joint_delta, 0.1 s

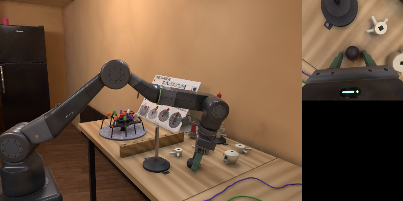R joints 29 61 38 4 95 17, 597 -360 16, -18 19 -97, 72 69 0, 62. Torso joints 360. Base. Camera 20 -908 427, 55 81 -22, 83 -56 2

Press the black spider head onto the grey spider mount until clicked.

R500500499500501500460 B500500500
